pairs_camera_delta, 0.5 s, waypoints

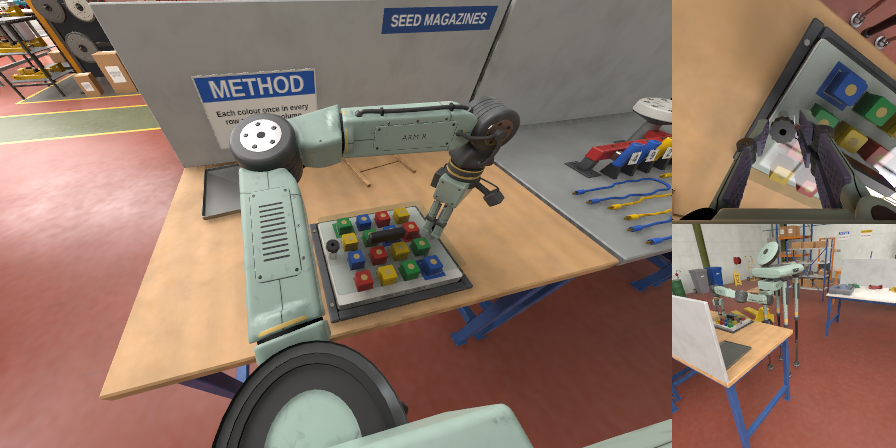R 253 -2 556, 0 68 74, -70 53 -48, 38. Base. Camera 497, 0 -68 -74

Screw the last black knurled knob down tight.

position x=+0 y=-1 z=+0 rotation rx=+0.0 ry=-23.1 rz=-25.0 | base forward=+0 left=+0 turn_left=+0.0
